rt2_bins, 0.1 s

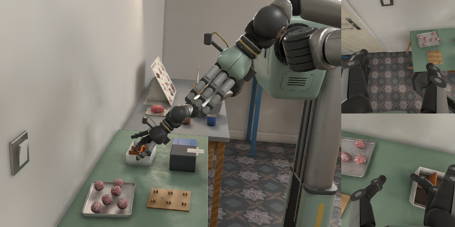R 553 -159 87, 70 9 -71, 19 -98 6, 55, tips 0 -37 145, 23 103 129, 0 35 147, -23 103 129. L 379 437 496, 60 -5 -80, -22 -97 -11, 126, tips 0 76 145, 23 -74 147, 0 -74 147, -23 -74 147. Base. Camera 492 1367 754, -4 -95 -31, -100 3 5

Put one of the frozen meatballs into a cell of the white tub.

0 133 140 127 131 125 142 142 128 128 128 128 128 128 128 128 128 128 128 128 128 128 128 128 128 128 0 128 128 128 128 128 128 128 128 128 128 128 128 128 128 128
